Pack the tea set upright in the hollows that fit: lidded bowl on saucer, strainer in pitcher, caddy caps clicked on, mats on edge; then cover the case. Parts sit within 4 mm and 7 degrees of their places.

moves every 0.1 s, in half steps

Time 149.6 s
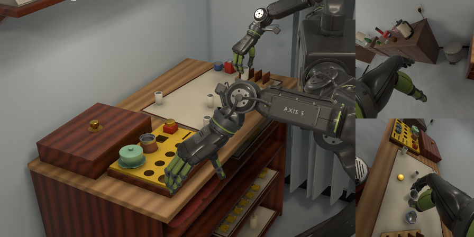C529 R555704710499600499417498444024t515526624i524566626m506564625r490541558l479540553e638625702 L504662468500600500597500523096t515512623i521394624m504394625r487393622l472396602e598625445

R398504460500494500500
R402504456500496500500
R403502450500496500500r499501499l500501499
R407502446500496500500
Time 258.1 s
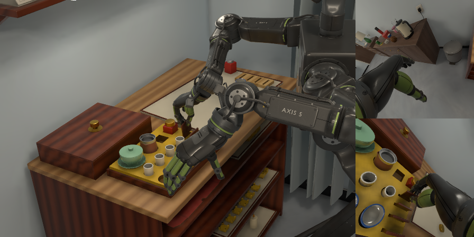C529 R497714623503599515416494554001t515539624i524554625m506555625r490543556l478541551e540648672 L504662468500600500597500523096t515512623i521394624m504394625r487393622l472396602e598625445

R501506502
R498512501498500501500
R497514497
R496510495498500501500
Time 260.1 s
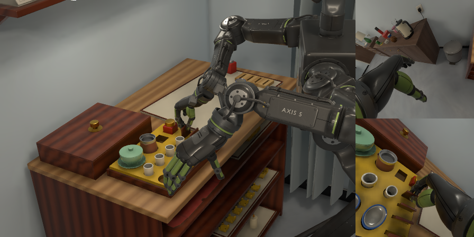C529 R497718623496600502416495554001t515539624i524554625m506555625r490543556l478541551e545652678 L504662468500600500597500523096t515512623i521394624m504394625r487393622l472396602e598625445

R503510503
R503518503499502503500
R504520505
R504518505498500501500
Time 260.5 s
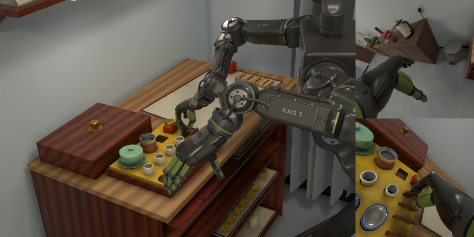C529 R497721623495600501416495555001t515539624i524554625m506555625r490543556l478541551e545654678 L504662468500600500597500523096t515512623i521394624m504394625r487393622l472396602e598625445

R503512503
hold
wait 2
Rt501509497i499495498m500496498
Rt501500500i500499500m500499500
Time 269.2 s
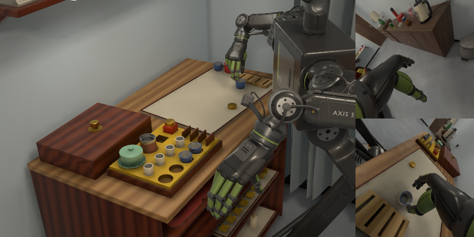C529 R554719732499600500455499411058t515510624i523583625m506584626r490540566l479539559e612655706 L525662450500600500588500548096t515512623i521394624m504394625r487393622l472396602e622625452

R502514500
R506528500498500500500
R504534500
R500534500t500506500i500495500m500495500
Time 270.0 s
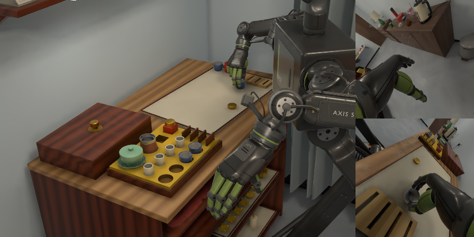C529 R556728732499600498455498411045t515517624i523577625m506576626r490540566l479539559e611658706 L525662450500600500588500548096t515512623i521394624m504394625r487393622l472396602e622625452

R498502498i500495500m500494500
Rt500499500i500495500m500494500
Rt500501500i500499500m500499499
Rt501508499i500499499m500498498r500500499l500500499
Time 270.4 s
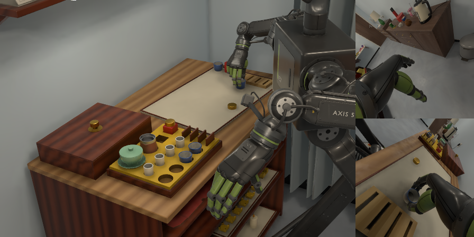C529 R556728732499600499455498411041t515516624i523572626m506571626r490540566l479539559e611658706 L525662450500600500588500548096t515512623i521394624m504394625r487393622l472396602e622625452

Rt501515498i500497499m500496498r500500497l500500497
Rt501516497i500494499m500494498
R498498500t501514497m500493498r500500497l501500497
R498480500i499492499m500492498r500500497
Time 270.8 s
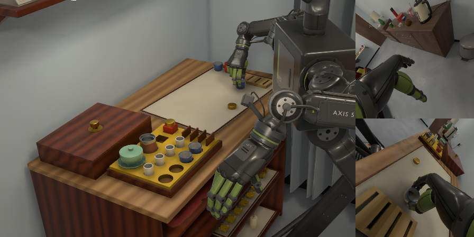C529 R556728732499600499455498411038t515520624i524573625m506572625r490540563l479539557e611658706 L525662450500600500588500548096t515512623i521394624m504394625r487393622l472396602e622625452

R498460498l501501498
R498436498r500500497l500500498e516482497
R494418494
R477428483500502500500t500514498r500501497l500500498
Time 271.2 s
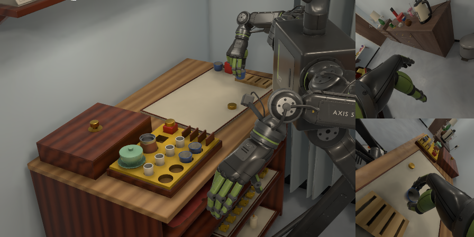C529 R555713731499600499455498411038t515519624i524573625m506572625r490540559l479540554e614654705 L525662450500600500588500548096t515512623i521394624m504394625r487393622l472396602e622625452

R458450468500504498500
R435474449500506498500
R421494436500508500500r499501499l500501499
R416502430500510500500
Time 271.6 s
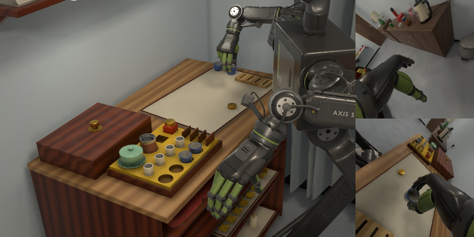C529 R543706721500600499451499413038t515519624i524573625m506572625r490541557l479540552e613652706 L525662450500600500588500548096t515512623i521394624m504394625r487393622l472396602e621625452

R418504428500512500500
R420504422500510502500r500501499l500501499
R422504420498510502500e469498512
R426504418498512500500e465500512
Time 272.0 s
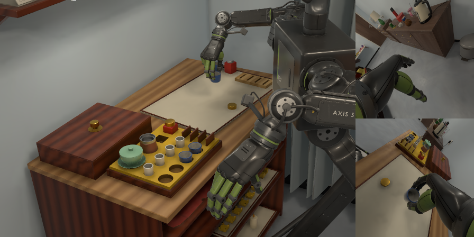C529 R526706704500600499445499417038t515519624i524572625m506572625r490542556l478542551e607651708 L525662450500600500588500548096t515512623i521394624m504394625r487393622l472396602e622625452

R428504415500512500500
R430502413500510502500
R435504411500510502500
R439504409500512502500
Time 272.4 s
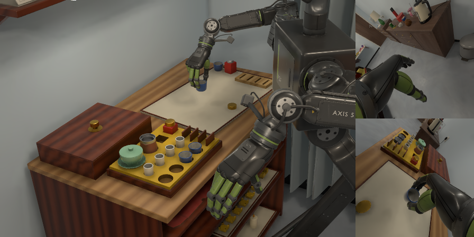C529 R512706687500600499439499421038t515519624i524572625m506572625r490542556l478542551e596648711 L525662450500600500588500548096t515512623i521394624m504394625r487393622l472396602e622625452

R441504407500512502500
R445504405500512500500
R449502402500512500500
R455502400500510502500
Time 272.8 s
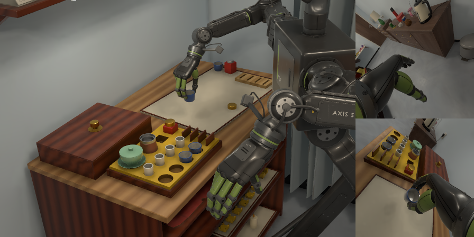C529 R499707664500600499431500428038t515519624i524572625m506572625r490542556l478542551e581644713 L525662450500600500588500548096t515512623i521394624m504394625r487393622l472396602e622625452

R459502398500510502500
R463502398500512502500
R469502395500512502500
R473502395500512500500e402484471 Le498498500
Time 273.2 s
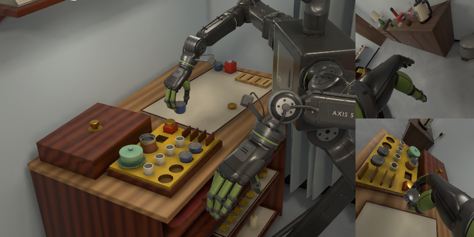C529 R491707641499600500426500433038t515519624i524572625m506572625r490542556l478542551e560642710 L524662450500600500588500548096t515512623i521394624m504394625r487393622l472396602e622625452

R477502393498512500500e398482463
R481502393498512502500
R487504393500512500500
R491500392500512500500t501515497m500494499r500501500
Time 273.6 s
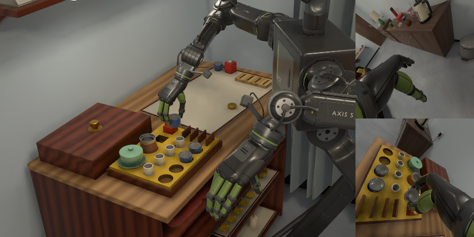C529 R487707617500600500420500439038t515519624i524572625m506572625r490542556l478542551e537640699 L524662450500600500588500548096t515512623i521394624m504394625r487393622l472396602e622625453

R495500392498512502500e408500424
R499502392498512502500e414502418
R503502392500510500500e417506408
R507502396500510500500e427502404
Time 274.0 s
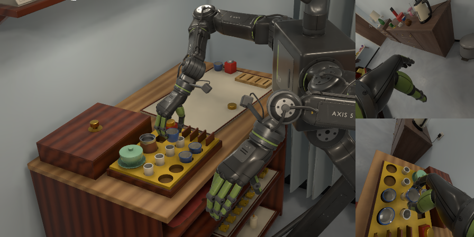C529 R487707593500600500416500446038t515520624i524573625m506572626r490543556l478542551e518642681 L524662449500600500588500548096t515512623i521394624m504394625r487393622l472396602e622625453

R509502403498510500500
R510508417498508500500
R509520437500506500500
R504538466
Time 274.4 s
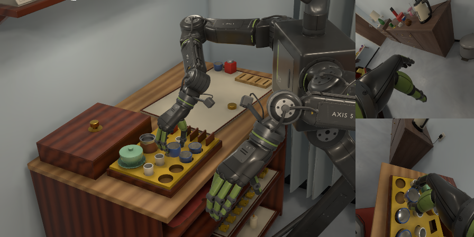C529 R488709574500600500412500452038t515520624i524573625m506572626r490543556l478542551e507645662 L524662449500600500588500548096t515512623i521394624m504394625r487393622l472396602e622625453

R501550490
R502546502498500502500
R502534504e500510496
R502518502
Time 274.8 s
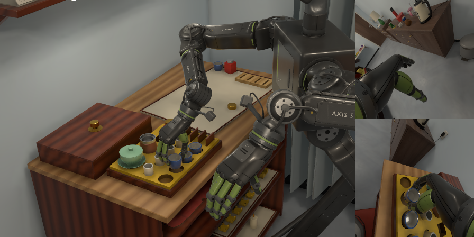C529 R488718573500600500412500452038t515520624i524573625m506572626r490543556l478542551e507651659 L524662450500600500588500548096t515512623i521394624m504394625r487393622l472396602e622625452

hold
hold
hold
hold
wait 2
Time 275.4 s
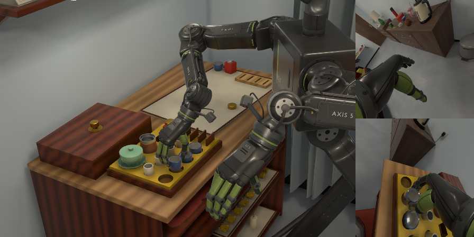C529 R488719572499600499412499452038t515520624i524573625m506572626r490543556l478542551e507651659 L524662449500600500588500548096t515512623i521394624m504394625r487393622l472396602e622625452

R504500504
hold
hold
hold
R502508506
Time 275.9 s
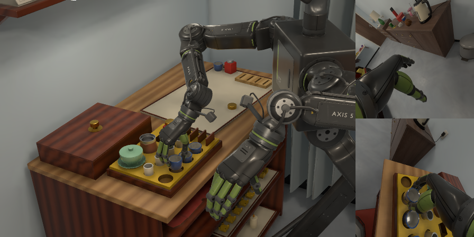C529 R489719573499600499412499452038t515520624i524573625m506572626r490543556l478542551e507651659 L524662449500600500588500548096t515512623i521394624m504394625r487393622l472396602e622625452

R504514508502500498500
R504518506
R502518502
R502520502
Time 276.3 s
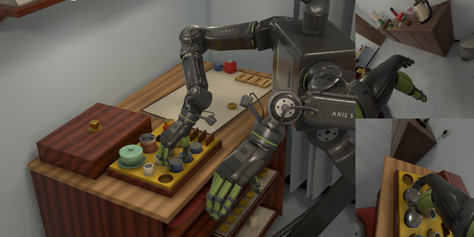C529 R489722574500600500412501452038t515520624i524573625m506572626r490543556l478542551e507653660 L524662449500600500588500548096t515512623i521394624m504394625r487393622l472396602e622625452

R502520502
hold
R502504502
hold
hold
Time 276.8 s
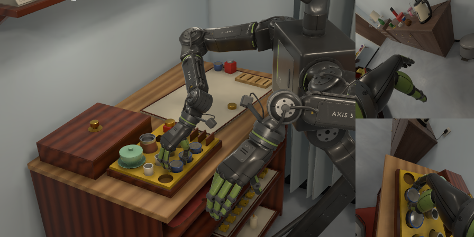C529 R489724574500600500412501452038t515520624i524573625m506572626r490543556l478542551e508655659 L524662449500600500588500548096t515512623i521394624m504394625r487393622l472396602e622625452

Rt500507499i500496499m500497499
Rt500499500i500499500m500499500
Rt500498500i500502500m500502500
Rt500497500i500504500m500504500
Rt500493500i500508500m500510500r500499502l500499501
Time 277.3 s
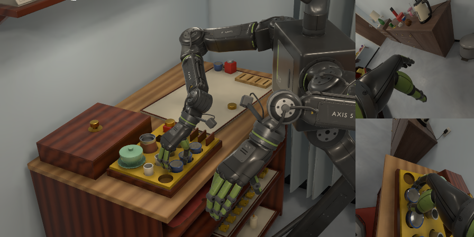C529 R489724574500600500412501452043t515517624i524575625m506574626r490543556l478542551e508655659 L524662449500600500588500548096t515512623i521394624m504394625r487393622l472396602e622625452

R500502502t500494500r500500504l501497503
Rt500497500r500499504l500499504
Ri500501500r500497504l500499503
R502492502t500501500m500501500r500498504l500501504
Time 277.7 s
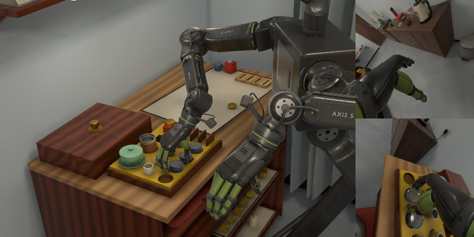C529 R489724574500600500412501452055t515512624i524581625m506582626r490541561l478540555e508655659 L524662449500600500588500548096t515512623i521394624m504394625r487393622l472396602e622625452

R502470502r500499505l501499504
R500450504m500499500l501499504
R502440506e498454508
R499450522500498500500t500503500i500498500m500498500e505454524 Le502500500
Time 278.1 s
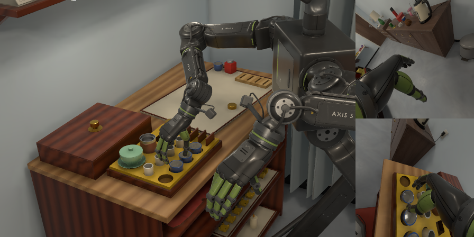C529 R489715574500600500412500452054t515512624i524581625m506582626r490540566l479539559e507649661 L524662449500600500588500548096t515512623i521394624m504394625r487393622l472396602e622624453

R491472553500494500500t500508500i500496500m500496499r500500498l500501499e521468555
R488494581500490498500t500503500i500498500m500498500r500501500l500501500e538480582
R487498601500488500500t500498500r500500501e553474595
R491502611500488500500i500501500m500501500l500500501
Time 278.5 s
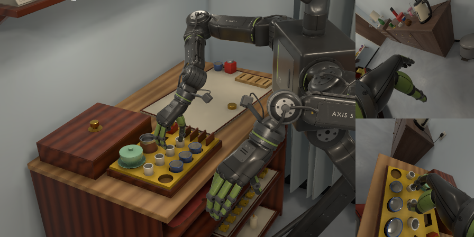C529 R486711590500600501416501446048t515516624i524579625m506579625r490540566l479540559e515643677 L524662450500600500588500548096t515512623i521394624m504394625r487393622l472396602e622625453

R496502612500486500500
R504504612500486500500
R510502612500486500500
R515502609500486500500
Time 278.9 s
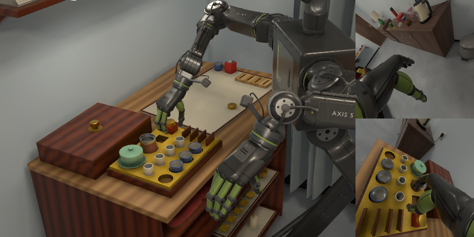C529 R486711614500600500422500438051t515514624i524579625m506580625r490540566l478539560e534641697 L524662450500600500588500548096t515512623i521394624m504394625r487393622l472396602e622624453

R521502609500486500500
R531504607500484500500
R539504604500484498500
R545502602500484498500
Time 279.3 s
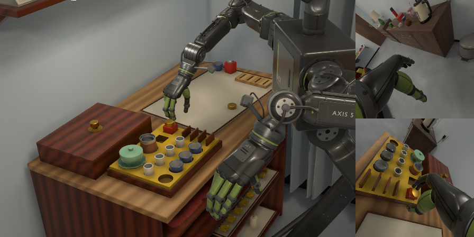C529 R492711635500600500428499431051t515514624i524579625m506580625r490540566l478539560e558642709 L524662450500600500588500548096t515512623i521394624m504394625r487393622l472396602e622624453

R553502597500484500500
R563502591500484500500e615518512
R568504587500484498500e614526504
R574504580500482498500
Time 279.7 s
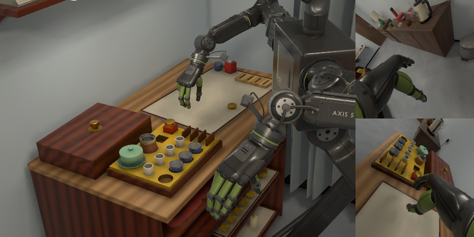C529 R506710658500600499437499422051t515514624i524579625m506580625r490540566l478539560e583646713 L525662450500600500588500548096t515512623i521394624m504394625r487393622l472396602e622625453

R580502576500484498500
R584502572502484498500
R587502568502484498500e599518473
R589502560500486498500e594522465
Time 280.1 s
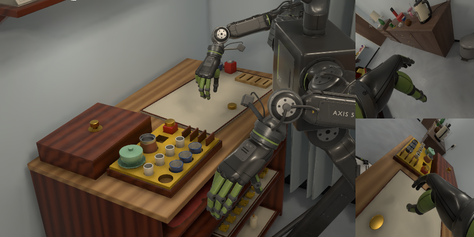C529 R524710674499600499447498415051t515514624i524579625m506580625r490540566l478539560e607650708 L525662450500600500588500548096t515512623i521394624m504394625r487393622l472396602e622625453

R587502554500488498500
R576508544502488498500
R562516535502490498500
R539528522500494498500
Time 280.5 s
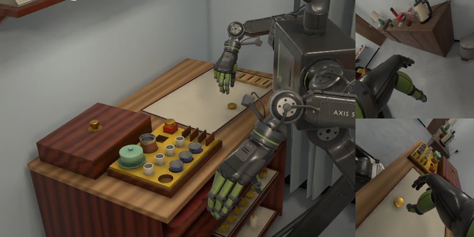C529 R541711684499600498454498411051t515514624i524579625m506580625r490540566l478539560e622652701 L525662450500600500588500548096t515512623i521394624m504394625r487393622l472396602e622624453

R519548511
R502554504
R498544500
R498528500e498508500
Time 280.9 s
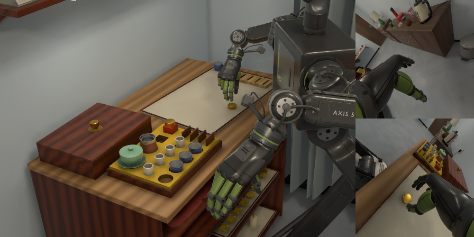C529 R544721685500600498455498411051t515514624i524579625m506580625r490540566l478539560e622654701 L525662450500600500588500548096t515512623i521394624m504394625r487393622l472396602e622624452

Re502506498
hold
hold
hold
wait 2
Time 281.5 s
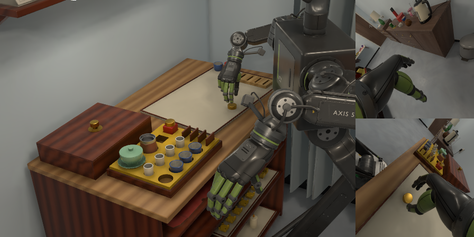C529 R544722685500600498455498411051t515514624i524579625m506580625r490540566l478539560e622655701 L525662450500600500588500548096t515512623i521394624m504394625r487393622l472396602e622624453

hold
R496504498
hold
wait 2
R496516500502498500500
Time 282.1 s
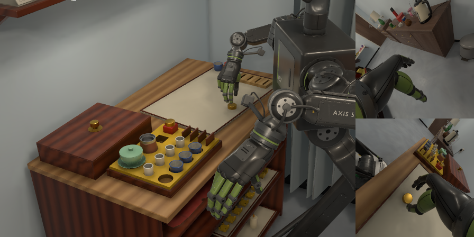C529 R543722685500600498455498411051t515514624i524579625m506580625r490540566l478539560e621655701 L525662450500600500588500548096t515512623i521394624m504394625r487393622l472396602e622624453

R492530500
R492538500
R494538502t500506500i500495500m500495500
R498530500
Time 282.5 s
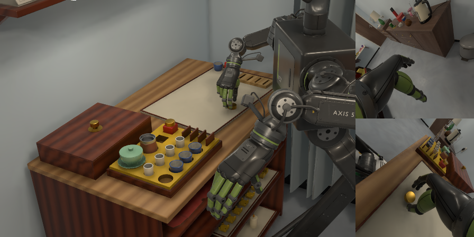C529 R542729685500600499455499411048t515515624i524578626m506579625r490540566l478539560e618656702 L525662450500600500588500548096t515512623i521394624m504394625r487393622l472396602e622624453

R498522500i500495500m500495500
Rt500504500i500495500m500495500
R498506500t500504500i500495500m500495500
Rt500504500i500495500m500495500
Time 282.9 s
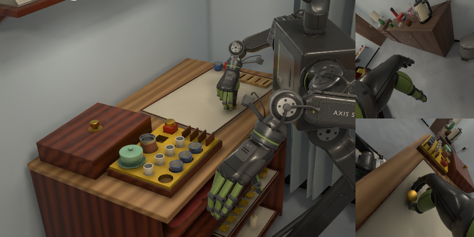C529 R542731685500600499455499411038t515519625i524572626m506572625r490540566l478539560e618656703 L525662450500600500588500548096t515512623i521394624m504394625r487393622l472396602e622624453

Rt500505500i500494500m500495500
Rt500506500i500494500m500495500
Rt500501500i500499500m500495500
Rm500495500
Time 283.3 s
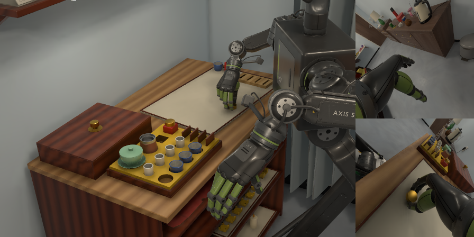C529 R542731685500600499455499411032t515519625i524567626m506566626r490540566l478539560e618656703 L525662450500600500588500548096t515512623i521394624m504394625r487393622l472396602e622624452

Rt500511498i499494499m500497499r500500499l501500499
R498502500t501520495i499490497m500495497r500500497l500500497
R498486500t502527493i498488497m500492496l501500497
R498464500t502524494m499491496r500500497e516494493
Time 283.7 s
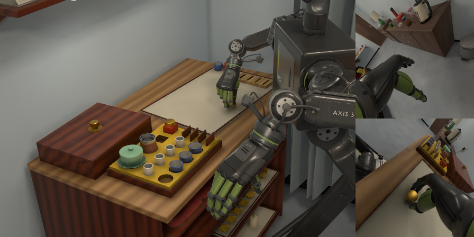C529 R542728685500600499455499411029t514522624i524567626m507566625r490540564l479540557e618656702 L525662450500600500588500548096t515512623i521394624m504394625r487393622l472396602e622624452

R500442500t503523494i498488496m499490496r500500497l501501498e522490491
R500430500500500500500i498487496r500500497l500500498
R498436500r500500497l500500498
R498450504r500500497l500500498
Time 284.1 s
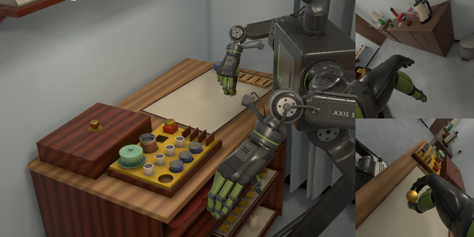C529 R543714686499600499455499410029t515522624i524566626m506566625r490540560l479540554e622653701 L525662450500600500588500548096t515512623i521394624m504394625r487393622l472396602e622625453

R497470516500508500500
R494486530500516500500r500501498l500501498
R492496548500524500500
R493502562500532500500
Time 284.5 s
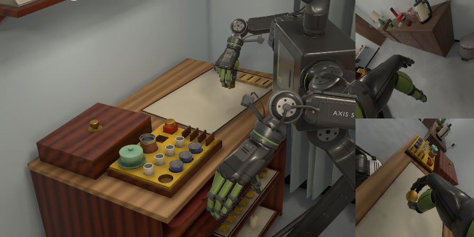C529 R542711694499600500443499418029t515522624i524566626m506566625r490541558l479541552e623652700 L525662450500600500588500548096t515512623i521394624m504394625r487393622l472396602e622625452

R493504570498536500500r499501499l500501499e508508494
R496502570500536500500e508506494
R496502570500536500500e506502496
R495504570500534500500r500501499l500500499e500500500
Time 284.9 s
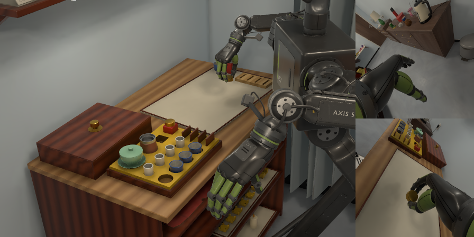C529 R541711710499600499423498437029t515522624i524566626m506566625r490541557l478542552e625653699 L525662450500600500588500548096t515512623i521394624m504394625r487393622l472396602e622625452

R497504570502534500500
R499502570502536500500
R499502570500536500500
R499502570500534500500
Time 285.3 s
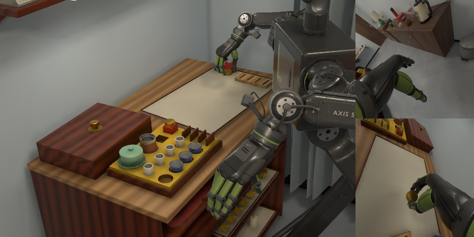C529 R541711724499600499410498457029t515522624i524566626m506566625r490542556l478542551e624653700 L525662450500600500588500548096t515512623i521394624m504394625r487393622l472396602e622625452

R501502568502534500500
R503502568502536500500
R505502570502536500500
R505502570500536500500
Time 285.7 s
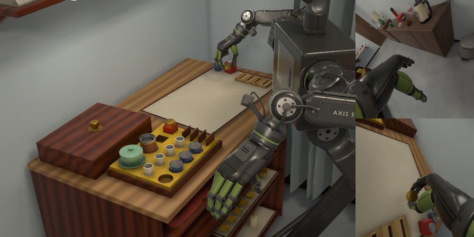C529 R542711741498600499401498486029t515522624i524566626m506566625r490542556l478542551e622653701 L525662450500600500588500548096t515512623i521394624m504394625r487393622l472396602e622625452

R507504568500536500500
R507504568502534500500
R509502568502534498500
R509502568500536498500
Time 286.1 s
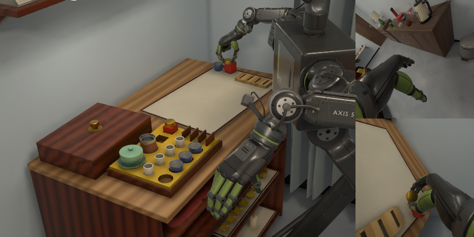C529 R544711757499600499401499513029t515522624i524566626m506566625r490542556l478542551e619652703 L525662450500600500588500548096t515512623i521394624m504394625r487393622l472396602e622625452

R511502568500536500500
R511502566502532500500
R511502556502528500500
R508502546502526500500
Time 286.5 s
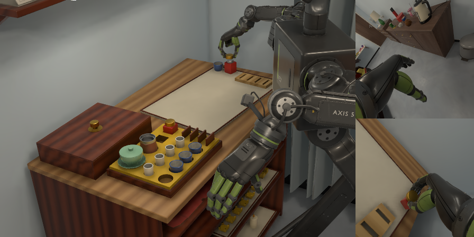C529 R547711771499600500407499537029t515522624i524566626m506566625r490542556l478542551e614651705 L525662450500600500588500548096t515512623i521394624m504394625r487393622l472396602e622625452

R506504536502520500500
R503506526502514500500
R503514512
R500520502
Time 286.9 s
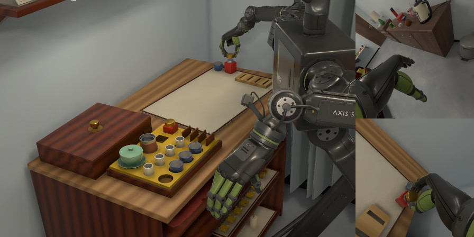C529 R548713775499600500410499544029t515522624i524566626m506566625r490542556l478542551e612651706 L525662450500600500588500548096t515512623i521394624m504394625r487393622l472396602e622625452

R498514498
hold
hold
hold
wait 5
